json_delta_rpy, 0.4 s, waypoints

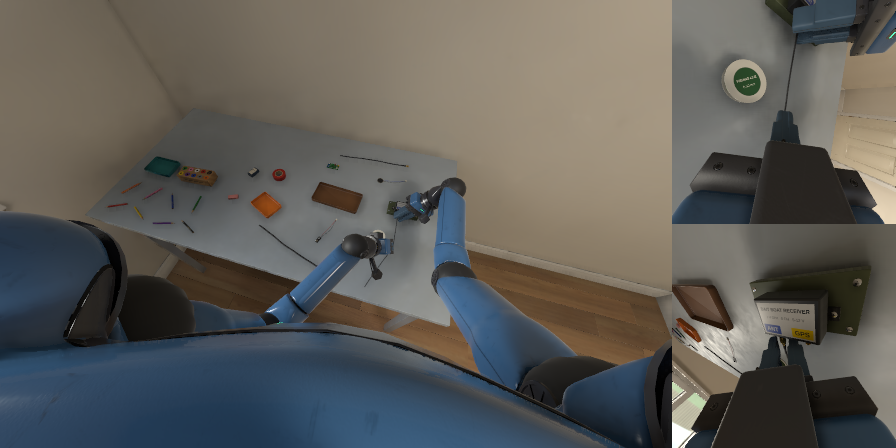R 609 -148 836, -2 56 -83, -10 -83 -55, 15. L 468 -118 844, 44 -55 -71, -10 -81 57, 0. Base. Camera 97 12 1590, 50 9 -86, 17 -98 0

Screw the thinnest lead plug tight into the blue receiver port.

{"right": {"position": {"x": 1.0, "y": 5.4, "z": 0.8}, "rotation": {"roll": -36.9, "pitch": 4.3, "yaw": -1.4}}, "left": {"position": {"x": 0.0, "y": -0.1, "z": 0.1}}, "base": {"forward": 0.0, "left": -0.3, "turn_left": 0.0}}
